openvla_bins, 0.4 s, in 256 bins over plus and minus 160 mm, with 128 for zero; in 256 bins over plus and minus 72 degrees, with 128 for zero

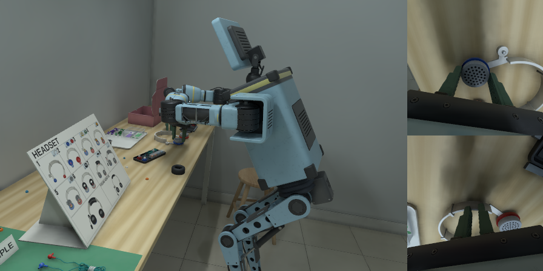R -204 -41 1878, -1 100 8, 91 -2 41, 13. L -136 17 1734, -10 95 30, -88 -22 42, 51. Base. Camera 586, 10 -95 -30

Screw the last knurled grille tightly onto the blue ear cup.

128 128 128 128 128 128 32 128 132 129 128 131 129 95 128 128 128
